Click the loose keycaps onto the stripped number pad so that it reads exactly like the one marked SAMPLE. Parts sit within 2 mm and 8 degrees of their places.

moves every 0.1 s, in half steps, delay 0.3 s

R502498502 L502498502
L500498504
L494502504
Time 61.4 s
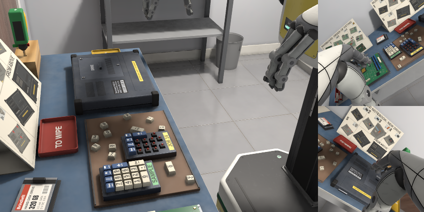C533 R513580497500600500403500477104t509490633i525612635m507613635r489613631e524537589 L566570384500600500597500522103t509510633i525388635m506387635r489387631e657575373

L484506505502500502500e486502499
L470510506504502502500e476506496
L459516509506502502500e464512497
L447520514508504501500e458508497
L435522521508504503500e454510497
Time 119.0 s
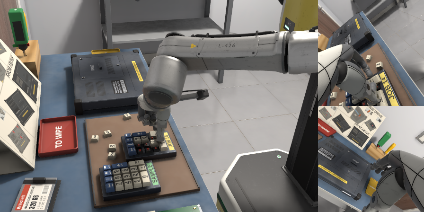C533 R503580542500600500403500477104t509490633i525612635m507613635r489613631e539542634 L504636429500600500527499404004t517465622i518435624m507453580r489457571e589559388

Lt500494498i501507496r500500497
Lt501493498m500500496r500500497
Lm500500497r500500497
Lm500500497r500500497
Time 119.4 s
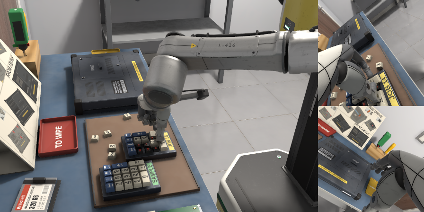C533 R503580542500600500403500477104t509490633i525612635m507613635r489613631e539542634 L504636429500600500527500404004t517465622i518436624m507453579r489456570e589559388

Lm500500497r500500497
hold
Lm500500497r500499497
L502498502
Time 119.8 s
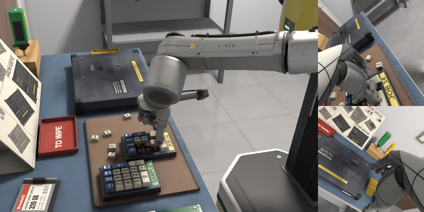C533 R503580542500600500403500477104t509490633i525612635m507613635r489613631e539542634 L504636429500600500527500404004t517465622i519436624m507453575r489456566e589559388

L502494502m500500497r500499497
L502490500
L502486500t501493498m500499498r500499498
L502484502
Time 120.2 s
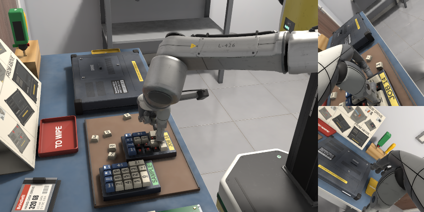C533 R503580542500600500403500477104t509490633i525612635m507613635r489613631e539542634 L504636429500600500527499404004t517465622i519436624m507453571r489455563e589559388

L502486502
L502490502
hold
hold
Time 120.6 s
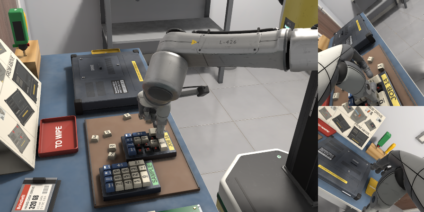C533 R503580542500600500403500477104t509490633i525612635m507613635r489613631e539542634 L504633429500600500527500404004t517465622i519436624m507452569r489454560e590558388

hold
L500500504488500499500
L499502508474500496500e475474522
L497500512470500494500e468464530
L497498510468500494500t500497500i501503500m500499499r499499500e466472530
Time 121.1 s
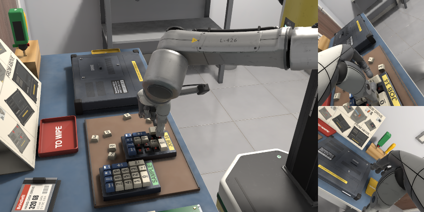C533 R503580542500600500403500477104t509490633i525612635m507613635r489613631e539542634 L504632429500600500527500404004t517465622i519436624m507452568r489454560e590557388

L497498510470502494500t499503502i499497502m500501512r500502511e468478530
L498500504480502497500t500500502i500500502e477486522
Lt500498501i500502501
L504498500
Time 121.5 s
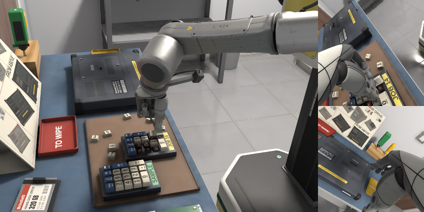C533 R503580542500600500403500477104t509490633i525612635m507613635r489613631e539542634 L504633430504598479527479406000t518458620i520443621m507452568r489454560e585551393

Lt501496500i500503500
Lt500497499i500502499m500500499
Lt501495498i501505497m500500498r500500498
L502494500508500501500t500497498i500503498
